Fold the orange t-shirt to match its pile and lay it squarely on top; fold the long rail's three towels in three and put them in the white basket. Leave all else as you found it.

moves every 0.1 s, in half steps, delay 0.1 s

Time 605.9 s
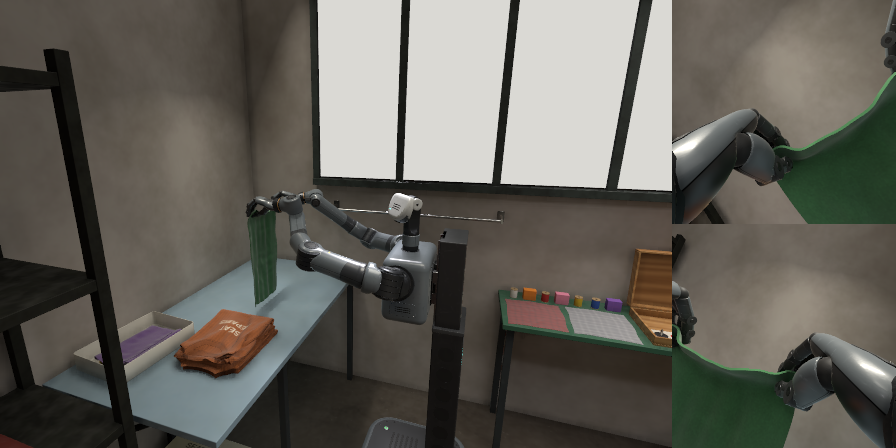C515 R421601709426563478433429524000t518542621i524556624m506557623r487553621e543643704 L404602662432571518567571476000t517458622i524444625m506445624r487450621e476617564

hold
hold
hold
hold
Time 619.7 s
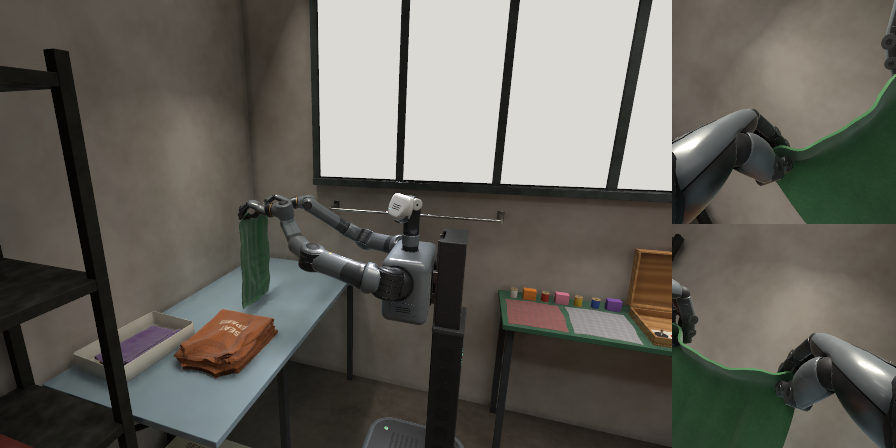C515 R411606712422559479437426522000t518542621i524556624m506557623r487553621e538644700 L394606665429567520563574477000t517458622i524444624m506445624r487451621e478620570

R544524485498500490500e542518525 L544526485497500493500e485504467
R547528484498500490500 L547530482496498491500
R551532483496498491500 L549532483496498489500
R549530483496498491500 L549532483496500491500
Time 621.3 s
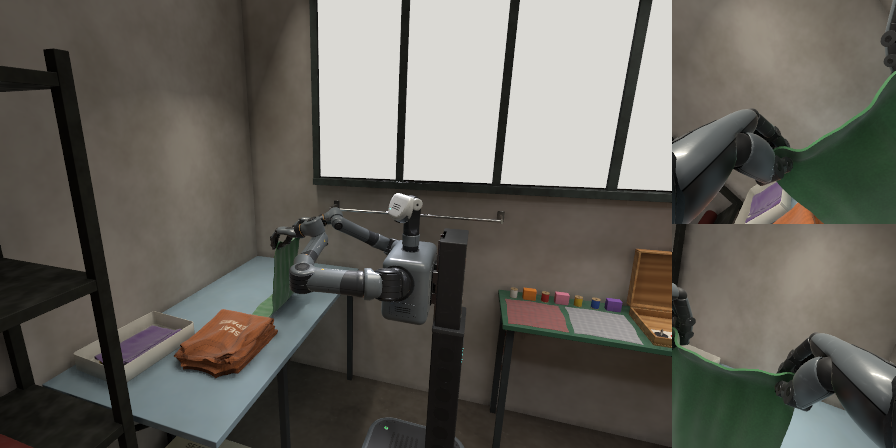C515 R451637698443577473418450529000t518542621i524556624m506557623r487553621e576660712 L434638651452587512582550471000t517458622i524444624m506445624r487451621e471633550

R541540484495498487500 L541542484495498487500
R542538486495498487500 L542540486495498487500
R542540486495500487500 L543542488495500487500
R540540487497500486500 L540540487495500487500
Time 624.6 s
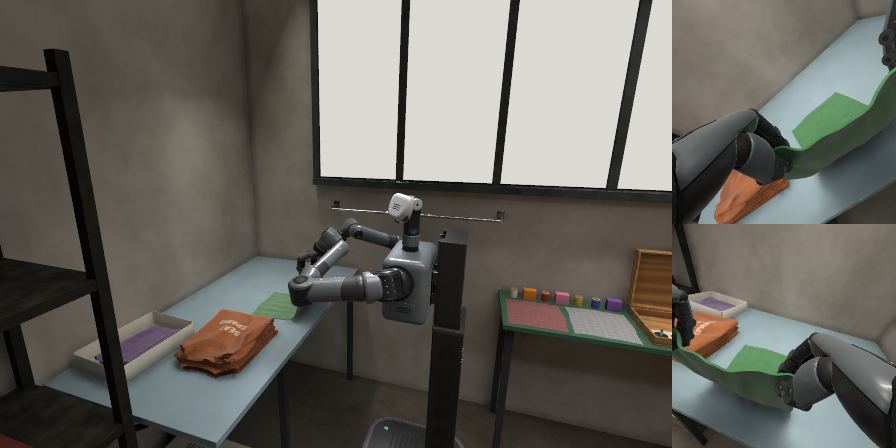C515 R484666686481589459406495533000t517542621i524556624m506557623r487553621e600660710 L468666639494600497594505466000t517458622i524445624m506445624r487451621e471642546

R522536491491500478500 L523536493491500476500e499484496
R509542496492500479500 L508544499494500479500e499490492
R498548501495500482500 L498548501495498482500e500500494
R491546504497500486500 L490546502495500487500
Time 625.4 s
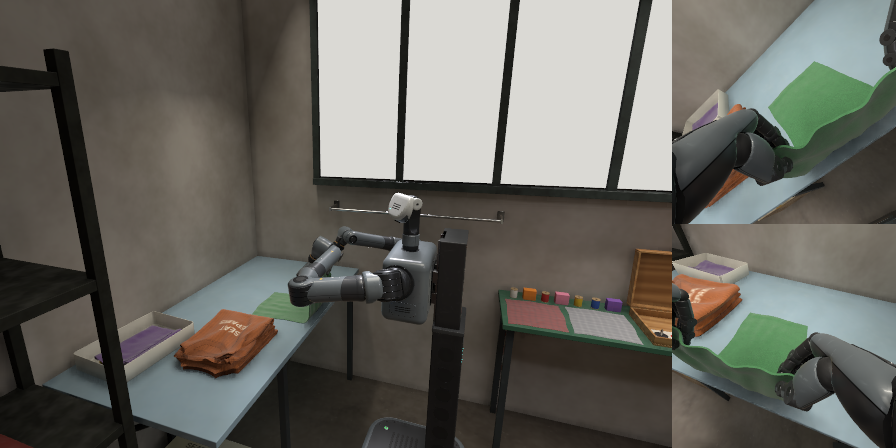C515 R486683685502587451408520532000t517542621i524556624m506557623r487553621e597658711 L470683638517598488592480467000t517458622i524445624m506445624r487451621e471642545

hold
L500500500
hold
hold
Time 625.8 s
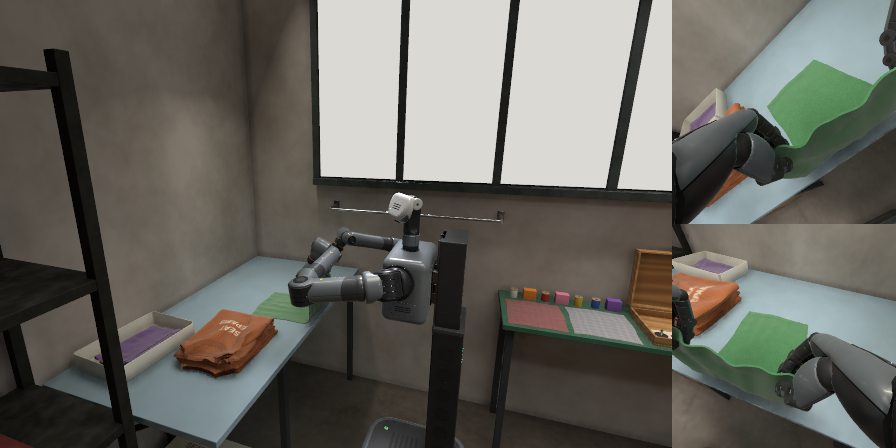C515 R486683685503587451408521532000t517542621i524556624m506557623r487553621e596659711 L469684638518598488592479468000t517458622i524445624m506445624r487451621e471643545

hold
hold
hold
hold
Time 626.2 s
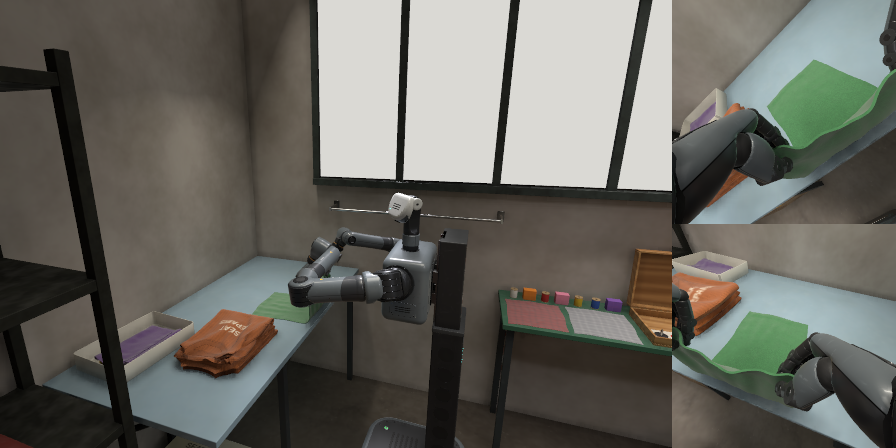C515 R486683685503587451408521532000t517542621i524556624m506557623r487553621e596659711 L469684638518598488592479468000t517458622i524445624m506445624r487451621e471643545

hold
hold
hold
hold
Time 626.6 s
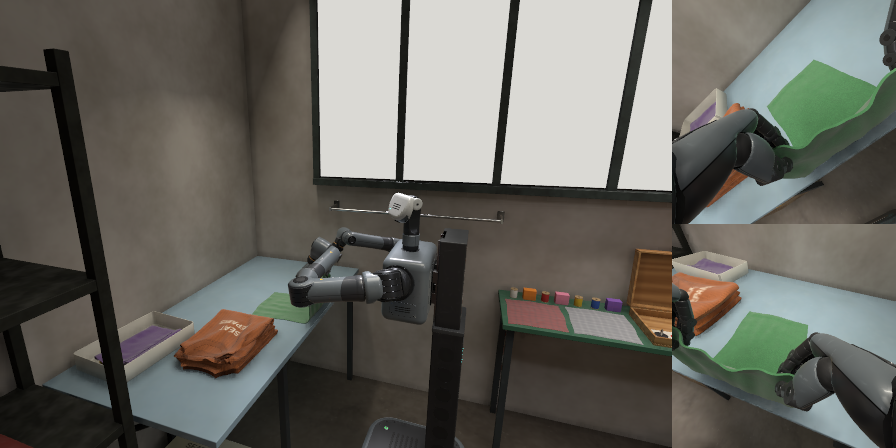C515 R486683685503587451408521532000t517542621i524556624m506557623r487553621e596659711 L469684638518598488592479468000t517458622i524445624m506445624r487451621e471643545

R494504500499500498500 L494504500
R486510503 L486510503499500498500
R477514507499498496500 L479516506500500496500
R473518508498498494500 L473520508500500494500
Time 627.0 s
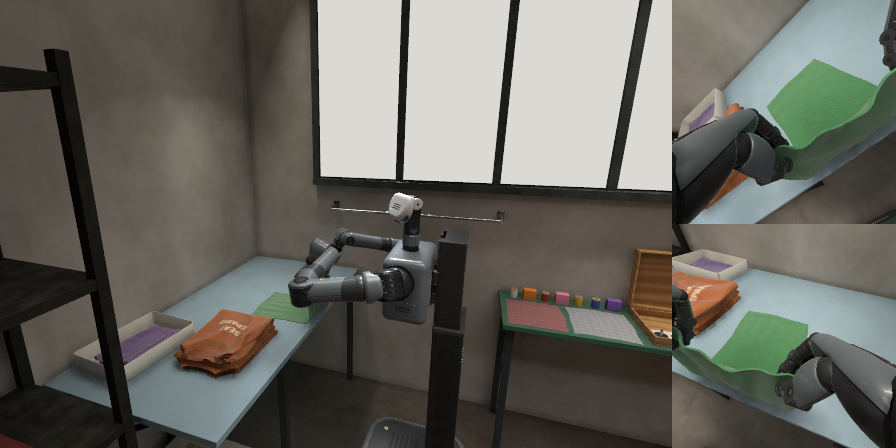C515 R484685686504587451408522532000t517542621i524556624m506557623r487553621e594659711 L467685639519597487592478467000t517458622i524445624m506445624r487451621e471643545

R469522508500500494500 L469524510498498494500
R468526510500500494500 L468524510498498494500
R468526510497500493500 L468526510497500493500
R467526508497500493500 L469528510499500492500
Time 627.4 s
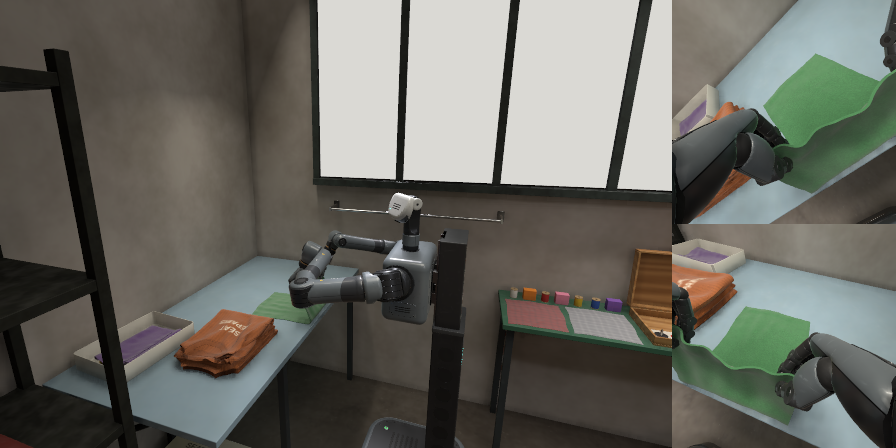C515 R477690688509586449409528531000t517542621i524556624m506557623r487553621e586661711 L461691641524596486591473469000t517458622i524445624m506445624r487451621e472645547

R467528508497498493500 L469528508499498492500
R469530510497498493500 L471530509499498492500
R469530510499500492500 L471530509498498494500
R471532509500500494500 L473530508498498494500
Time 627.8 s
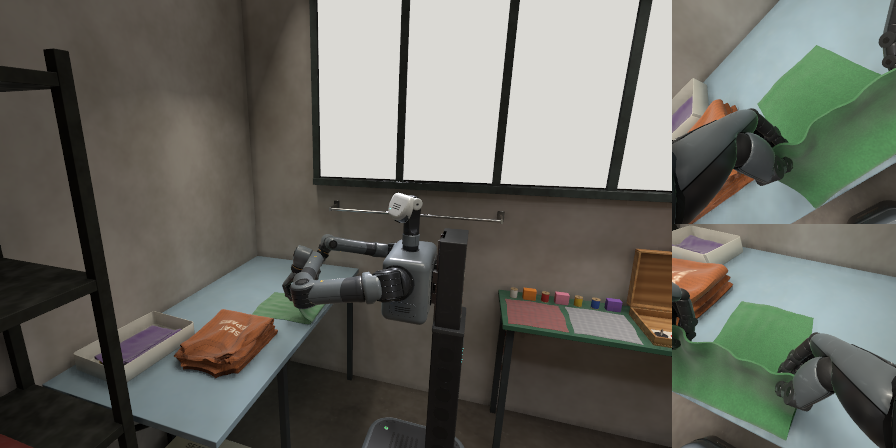C515 R470696690515584447411534529000t517542621i524556624m506557623r487553621e576664710 L454697643531594485589466470000t517458622i524445624m506445624r487451621e472647551

R471532509500498494500 L475532507497498493500
R473534508497498493500 L475534507497498493500
R475534507496500491500 L475534507499500492500
R475536507499500492500 L477534507499500492500i499511496
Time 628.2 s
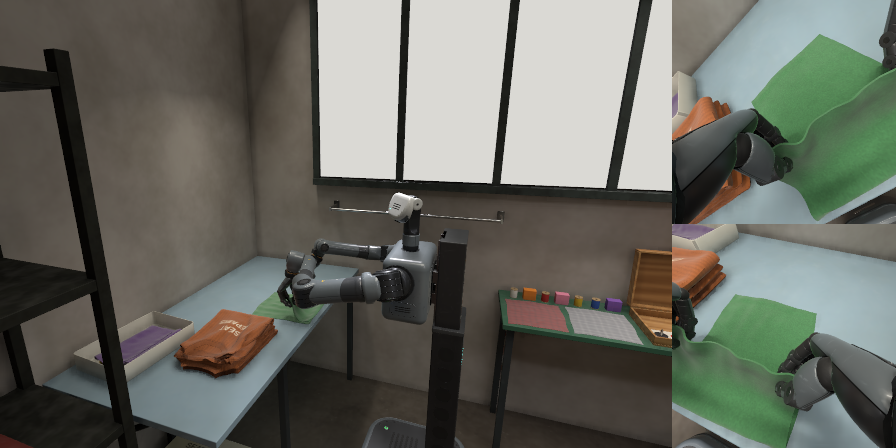C515 R464704692521581446413540527000t517542621i524556624m506557623r487553621e567666708 L449705645536592483587460472000t517458622i524445624m506445624r487451621e474649556

R477532507500500494500 L479532506497498493500
R482530505498500494500 L483530506498498494500
R487524505498500494500 L487524505499500496500
R491518504500500496500 L490518502499500496500
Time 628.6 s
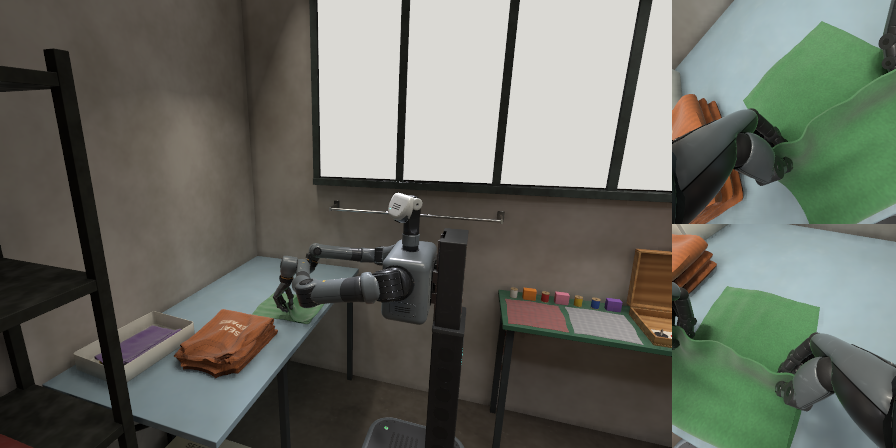C515 R459711694525579444415546526000t517542621i524556624m506557623r487553621e559668704 L444712646542589482585455473000t517458622i524445624m506445624r487451621e476651561

L496510501
L500502500m500505498
hold
R502500499
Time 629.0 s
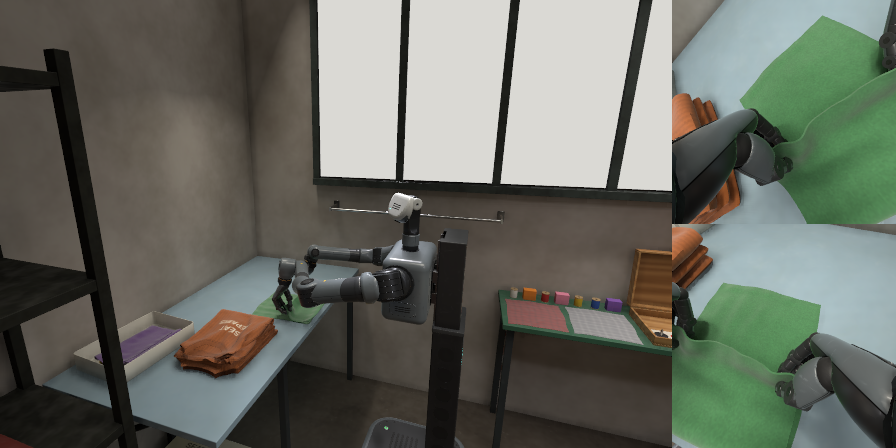C515 R459712694526579445416547527000t517542621i524556624m506557623r487553621e557668703 L444713646543588481584453474000t517458622i524445624m506446624r487451621e477652563

L500500500
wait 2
R500498500t501508498i499494498m500498500r500501500 L500498500t502490496i499508497m500503498r500498500
R498498501t500497501i500501500m500502501r499506500 L498498501t501500500i500501499m500499500r499494500
R496496501t500488502i501507501m500506501r499511500 L496496501t500511501i501492500m500491500r499487500
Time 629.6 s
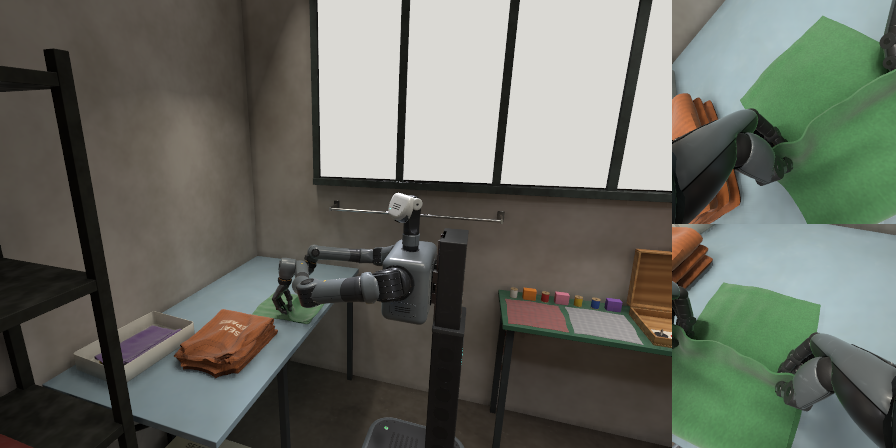C515 R459712694526579445416547527000t517542621i524556624m506557623r487553621e557668703 L443713646543588481585454474000t517458622i524445625m506446624r487450621e477652563

R496496501t500490502i500504501m500503501r499507500 L496494501t500507501i500496500m500496500r499492500
R496496501t500486502i501509501m500507501r499508500 L498494501t500513501i501492500m500491500r499491500e497490503
R498496501498500501500t500496501i500503500m500502501r500502500 L498494501t500505501i500497500m500497500r500497500
R498496501t500493500i501507500m500507500r499507500 L496494501t500508500i501493500m500492500r499492500
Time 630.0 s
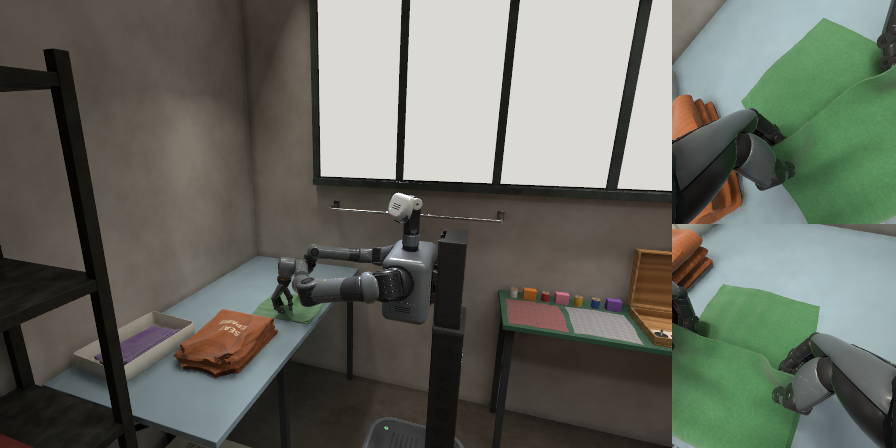C515 R458712694526579445416547527014t517531624i525562625m506562625r486563621e556667703 L443712647543588481584453474011t517467623i525439624m506439624r486440621e476651564

R498496501t500500499i500501500m500501500r500501500 L496496501499500498500t500502500i500497500m500498500r500497500
R492496501t500495500i501506500m500506500r499506500 L494498502t500507500i501493500m500493500r499492500
R486498503t500499500i500501500m500501500r500501500 L489498504501502502500t500502500i500498500m500498500r500497500
R483498506501500502500t500493501i501506500m500507500r499507500 L482496505501500504500t500508500i501493500m500493500r499493500
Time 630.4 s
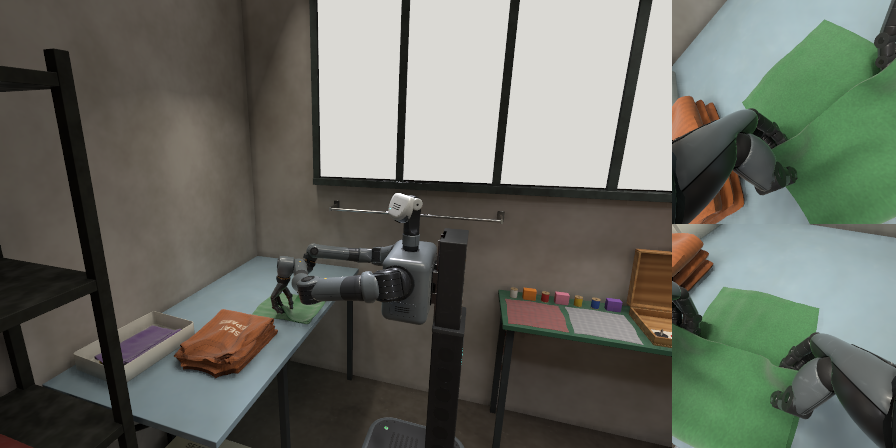C515 R457711695526579444416547526023t517527623i525567625m506567625r486567621e555667703 L442712647544588481584453474023t517473623i525433624m506433624r486433621e477650565

R479496508501500504500t500498500i500501500m500501500r500501500 L477496507501500504500t500502500i500498500m500498500r500498500
R476496509502500506500t500493500i501506500m500506500r499506500 L474496510502500506500t500507500i501493500m500493500r499493500
R471496509504500509500t500499500i500501500m500500499r500500499 L474496510503500507500t500502500i500498500m500498500r500498500
R475494507506500510500t500494500i501506500m500506500r499506500 L475492507504500511500t500507500i501493500m500493500r499493500
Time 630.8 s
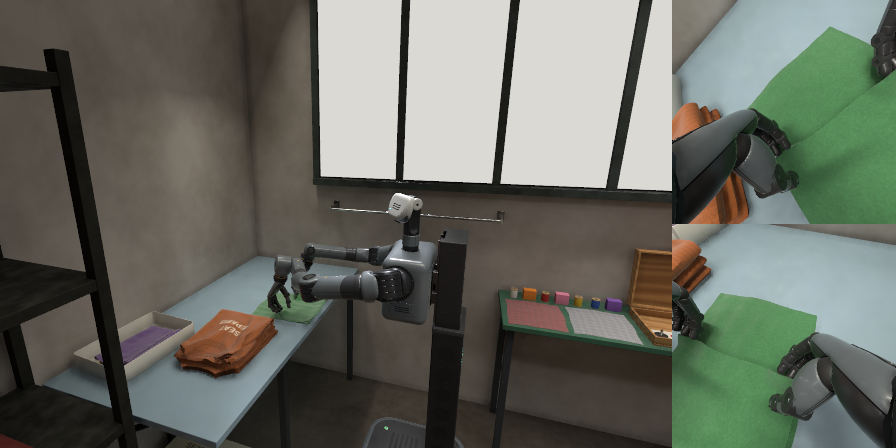C515 R452710696524580445414544526033t517522624i526571625m506571625r485572621e551666701 L437711649541590482585456473034t517479623i526428624m506428624r485427621e478649568

R481488505508498514500t500499500i500501500m500501500r500501500 L481488507506500515500t500502500i500498500m500498500r500498500
R488476502510498515500t500494500i501506500m500507500r499506500 L491478504506500517500t500507500i501493500m500493500r499493500
R496470501515498516500t500499500i500501500m500501500r500501500 L498470501507500519500t500502500i500498500m500498500r500499500
R502470499515498516500t500494500i501506500m500506500r499506500 L503470497509498518500t500507500i501493500m500493500r499494500
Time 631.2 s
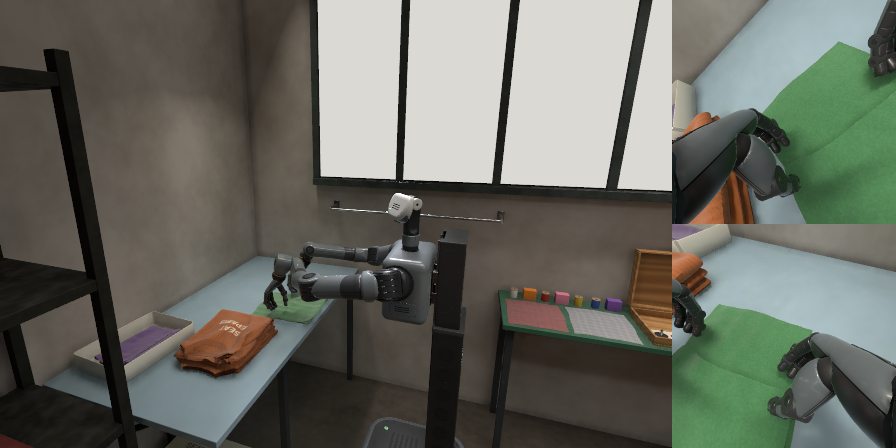C515 R447708698517585449410534528041t517518624i526576625m506576625r485576621e551666701 L432708651531594485589466471045t517484623i526422624m506422624r485422621e477649567

R507472495513498517500t500499500i500501500m500501500r500501500 L507474495509498518500t500502500i500499500m500499500r500499500
R515476494513500517500t500493500i501506500m500506500r499506500 L513478495508500516500t500507500i501494500m500494500r499493500
R524480491513500517500t500498500i500501500m500501500r500501500 L522480491508502516500t500502500i500499500m500499500r500498500e488494462
R528482489509500514500t500493500i501506500m500506500r499506500e550498517 L528482489506502515500t500507500i501493500m500493500r499493500
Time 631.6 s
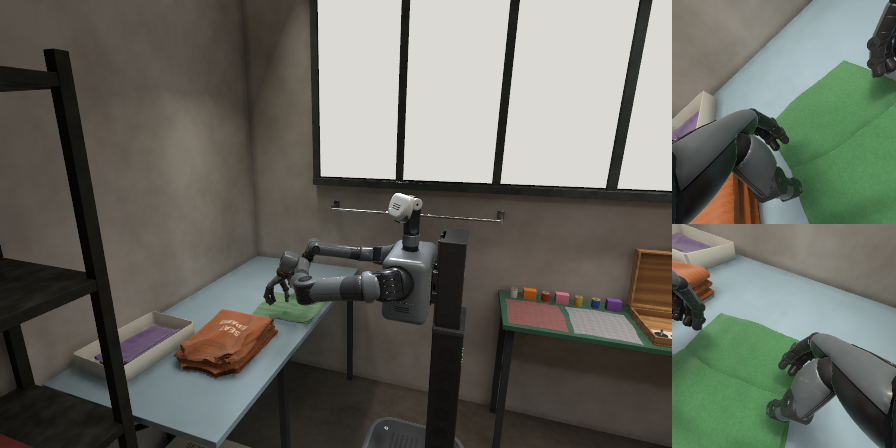C515 R448702698506591460407519530049t517514624i527580625m506580625r484580621e559667705 L433702650518598492593480470055t517489623i527417625m506417624r484417621e474648558

R530484489509500512500t500498500i500502500m500502500r500502500 L528486489505500513500t500502500i500499500m500498500r500499500
R530486489508500510500t500493500i501507500m500507500r499507500 L528488489506500510500t500506500i501494500m500494500r499494500
R528488489507500508500t500497500i500502500m500503500r500502500 L526490490505500509500t500502500i500498500m500498500r500498500
R526490490507500508500t500493500i501507500m500507500r499507500 L525490493504500509500t500505500i500495500m500496500r500496500
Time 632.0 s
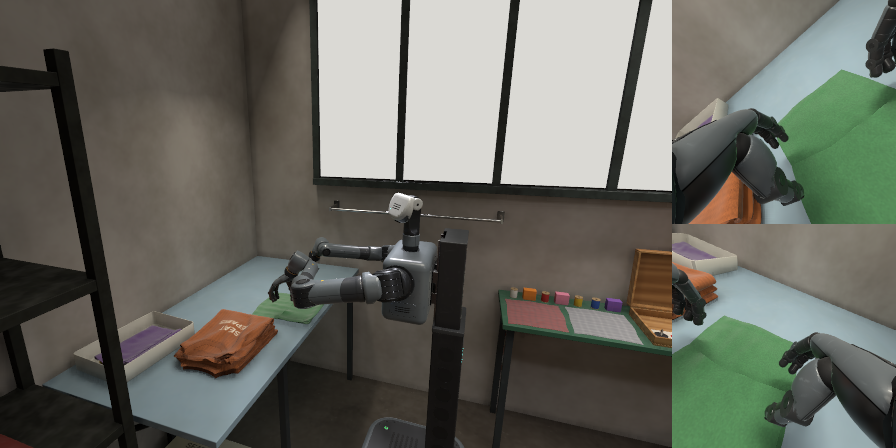C515 R455698695497594467405508531060t517509624i527585625m506585625r484585621e569666708 L439699648507600497595492469065t517494624i527413625m506412624r484412621e472648550

R524492491505500507500t500497500i500503500m500503500r500503500 L523490493503502507500t500502500i500498500m500498500
R519492495504500505500t500495500i500505500m500505500r500505500 L519492493502502506500t500503500i500497500m500497500r500497500
R515494494503500503500 L512496493501500504500i500499500
R507498495501500502500m500502500 L507498497m500499500
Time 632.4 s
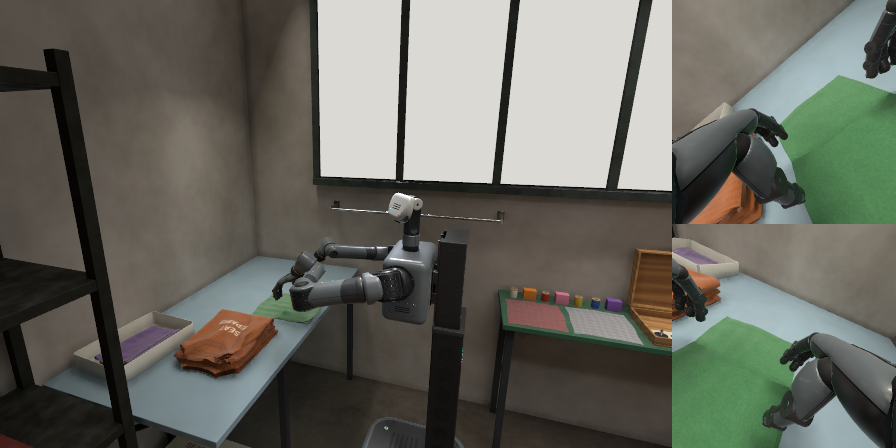C515 R460696694492596472405501532071t517503624i528591625m506591625r483591621e576666709 L444697646501600500595499468073t516498624i528409625m506408624r483408621e472648546

hold
R500500500
hold
R502500499t500499500i500501500 L502500499i500499500
R509504496503500501500t500505500i500498500m500498500 L509504496501500504500
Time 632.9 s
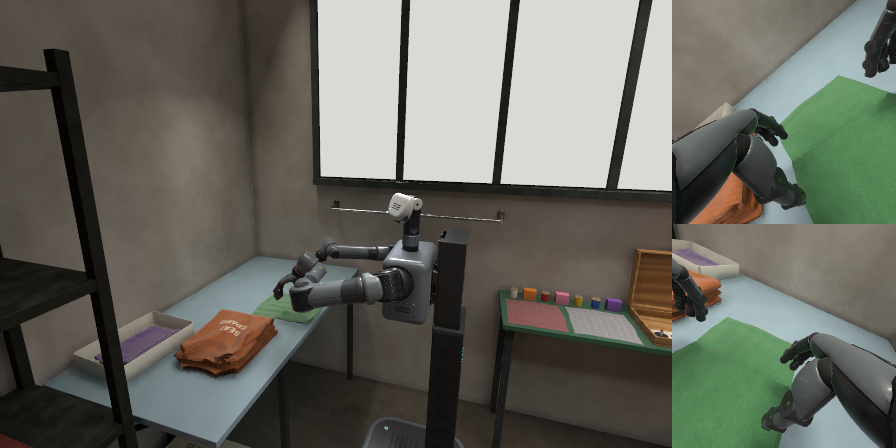C515 R461696693491596472405500532075t517501624i528592625m506592625r483592621e578666709 L445697646500600500595500468075t516499624i528408625m506408624r483407621e472648546

R519508493504500505500t500499500i500501500m500501500r500501500 L519508495504500505500t500501500m500499500r500499500
R528512489507502508500 L531512490505500507500
R535514486510502509500i500503500m500503500r500502500 L536516488505500509500t500502500i500499500m500498500r500498500e501510480
R540518482510502509500 L542522486507502512500e502512482
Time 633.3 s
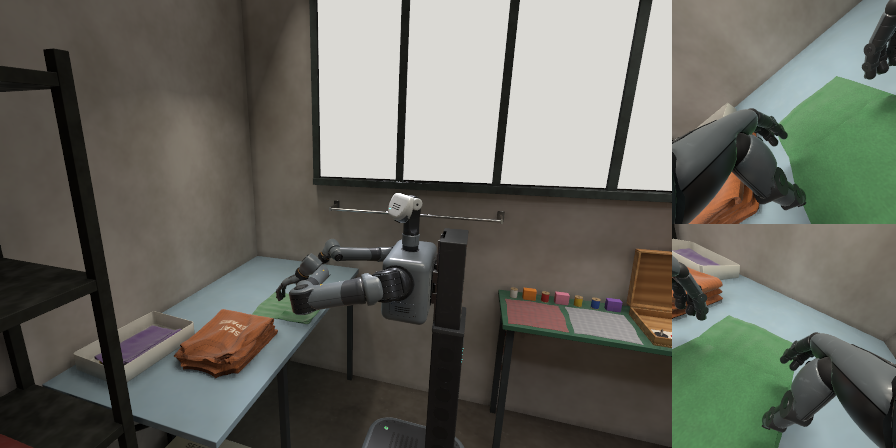C515 R464698692487596475405496532076t516501624i528593625m506593625r483593621e583667709 L449698645497600502595504468076t516500624i528407625m506407624r483407621e472650544

R544520481511502511500t500498500m500502500r500502500 L546524487508502514500t501502500i500498500m500498500r500498500
R544522481513502512500 L548524486508502514500i500498500
R544526481514502514500t500497500i500502500m500503500r500503500 L548526486508502514500t500502500i500497500m500498500r500498499
R542526482515502516500m500502500r500502500 L546528485510500515500t500502500m500498500
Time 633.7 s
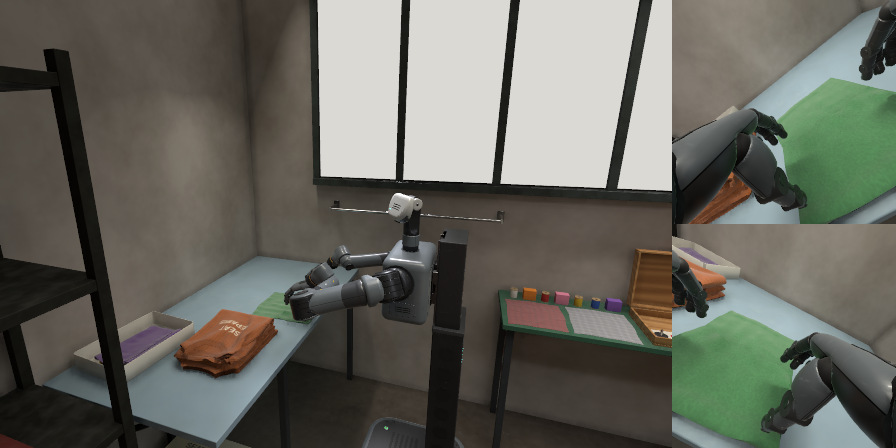C515 R473702688479597484407485533080t516498624i528595625m506595625r483595621e595669707 L458703642487599508593516467080t517502623i528405625m506405624r483405622e473654540

R542530482515502516500i500502500m500502500r500502500 L542530486511500517500t500502500i500498500m500498500r500498500
R537534484515502516500 L536534488509502518500e509524495
R531538486513502517500 L532540490509502518500e509524501
R527542487509500518500 L529544491507500519500e510528505
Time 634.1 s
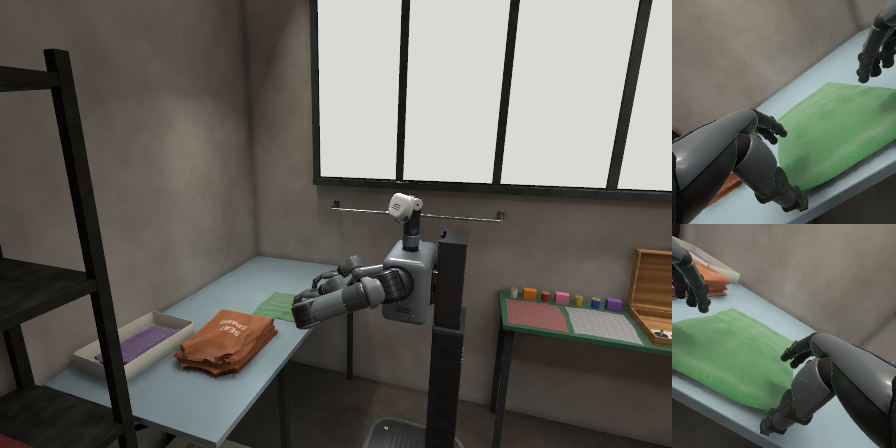C515 R482708685467594496410470532084t516496624i528597625m506597625r483597621e608676700 L467709639474595516590530468085t517504623i528403625m506403624r483402621e475660537

R526548490507500519500 L526548490507500519500e514532508
R519548495505500518500 L519544495506502517500e512528508
R511544496503500514500 L511542496505500513500e510524509
R506536498504500511500 L506534498504500511500
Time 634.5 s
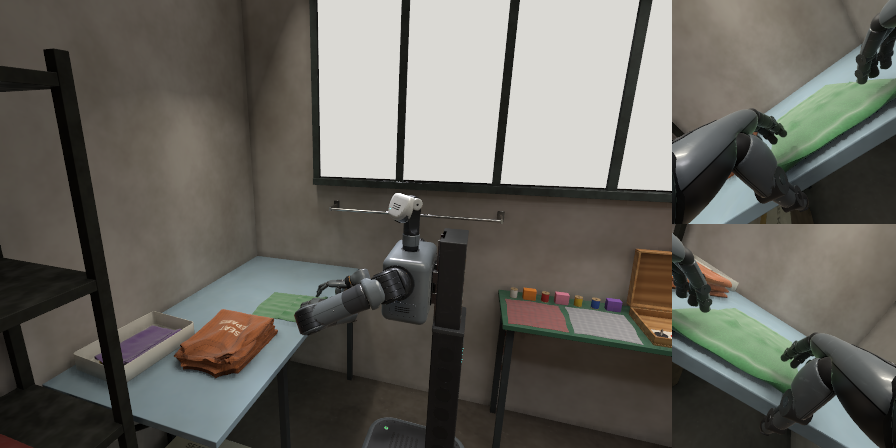C515 R487718683454589501415456530085t516496624i528597625m506597625r483597621e619686687 L472719638461589522585544470085t517504623i528403625m506403624r483402621e478667539

R504526499503500507500 L502526499501500508500
R502514499501500504500 L502514499501500504500
hold
R500500500
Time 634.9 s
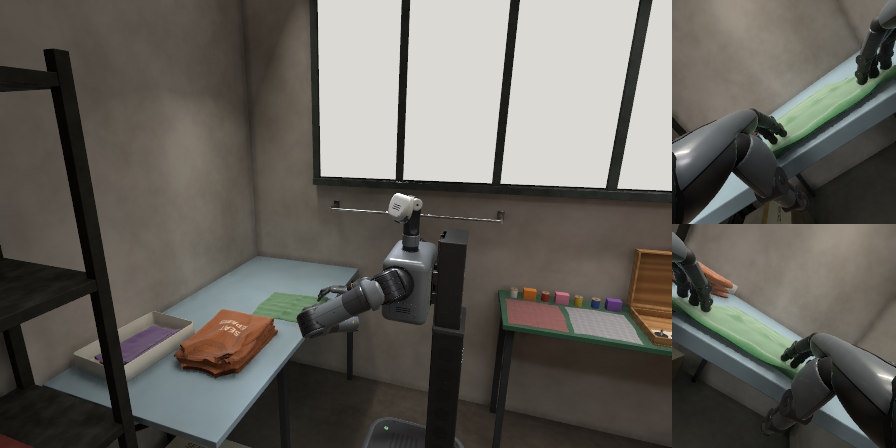C515 R488723683449586503418450529085t516496624i528597625m506597625r483597621e621692678 L473724638455586523582550471085t517504623i528403625m506403624r483402621e479670540

L498500501
hold
R500502500 L500500500
L500502500
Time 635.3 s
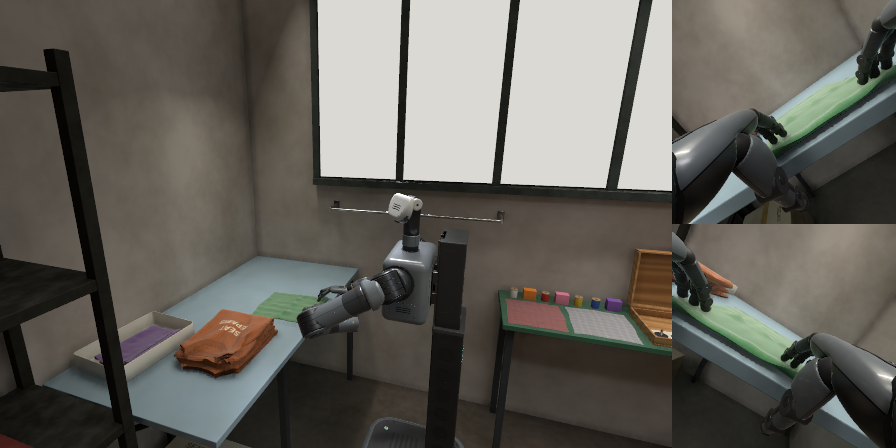C515 R488723683449586503418450528085t516496624i528597625m506598625r483598621e621692678 L473725638455586524582550471085t517504623i528403625m506403624r483402621e479670540

R500502500 L500504500
R500504500 L500504500
L500504500
R500504500 L502504499
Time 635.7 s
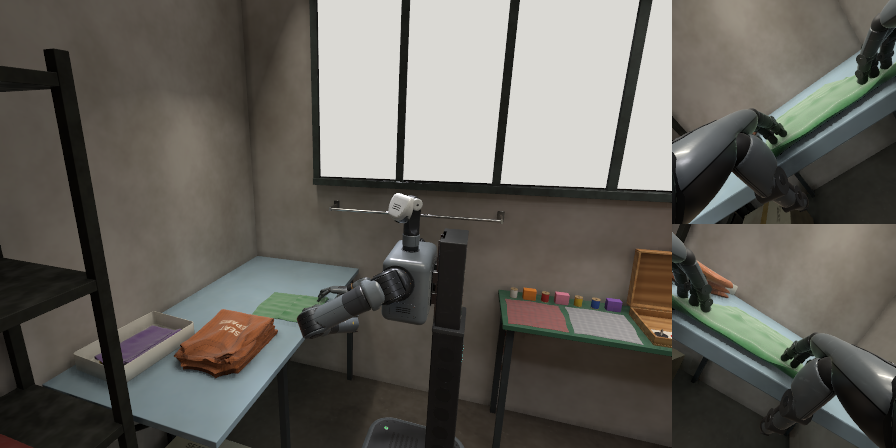C515 R487724683449586503418450528085t516496624i528597625m506598625r483598621e621692677 L473725638455586524582550471085t517504623i528403625m506403624r483402621e479670540

R502506499501500504500 L502506499501500504500
R503508497502500510500 L504508499502500510500
R505508496503500514500m500499500 L506510498503500514500
R509508495505500518500r500499500 L507514497506500517500
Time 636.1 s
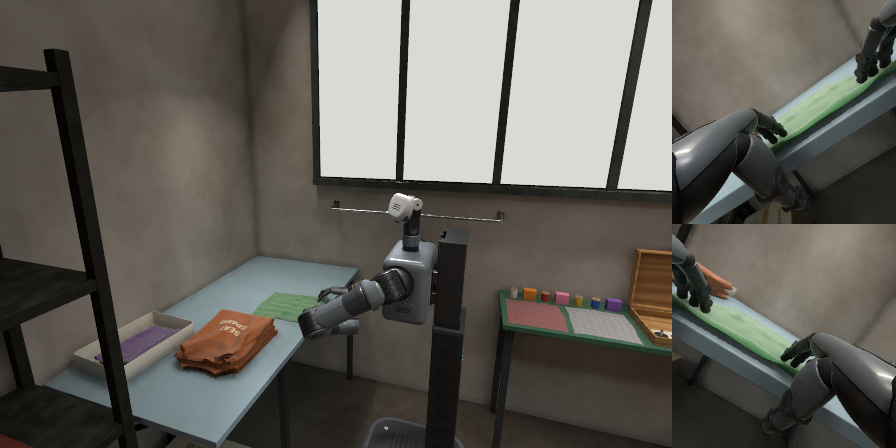C515 R488724682445584504420447528085t516496624i528597625m506599625r483598621e622694673 L473726637452584524580553472085t517504623i528402625m506402624r483402621e480671541

R511508496507500519500 L509514496507500519500
R510508494508500521500t501501500m500498500r500498500 L509514496506500521500t500499500i500501500r500502500
R510510494507500523500t501503501i500499500r500495500 L509514496507500523500i500502500m500503500r500502500
R511512496507500523500t501500500m500498500r500498500 L511514496509500522500t500498500i500503500m500504500
